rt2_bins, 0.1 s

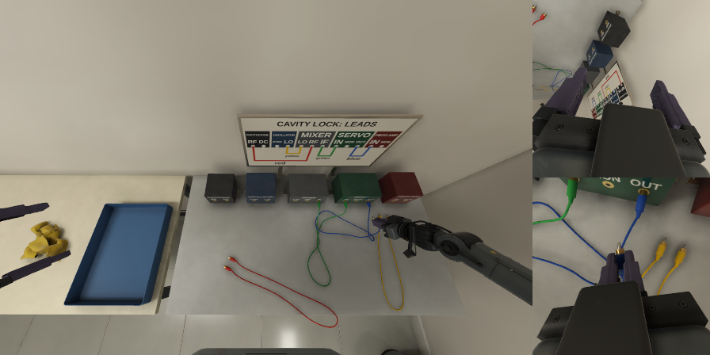R 387 -488 87, 42 17 -89, 38 -93 0, 12. L 277 430 510, 54 -28 -79, 82 40 42, 94. Base. Head 0 64. Camera 222 0 872, 44 0 -90, 0 -100 0

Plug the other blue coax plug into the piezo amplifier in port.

0 132 109 128 128 128 115 255 128 128 128 128 128 128 0 128 128 128 128 128
